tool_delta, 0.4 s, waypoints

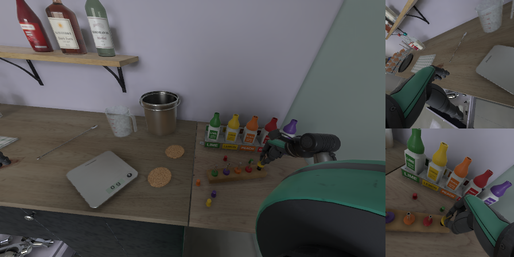R 310 397 387, -19 98 3, 16 0 99, 0, tips 15 38 124, 16 56 125, 6 44 69, -10 41 61, -21 40 55. L -473 320 215, 0 100 0, 58 0 -81, 96, tips 15 12 123, 21 -106 124, 4 -106 125, -13 -107 122, -28 -104 102. Base. Head -36 29. Camera 473, 3 56 83, 100 -6 0

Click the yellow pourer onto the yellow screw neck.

R540538441500500500501t501512496i502489496m500500496r500501497l500501497 L500500500 B500500500
